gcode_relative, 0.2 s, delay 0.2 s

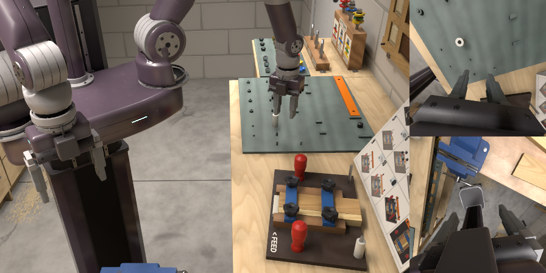R 321 -138 1162, 0 0 -100, 0 -100 0, 94. L 116 566 971, 1 0 -100, 90 43 1, 40. Base. Camera 957 -245 1630, -72 44 -54, 55 84 -4

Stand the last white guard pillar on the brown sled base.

T1 G91 G1 X-0.4 Y0.0 Z0.1
T2 G91 G1 X-25.1 Y10.7 Z-3.9 A0.1 B-0.3 C-0.4 S39.9
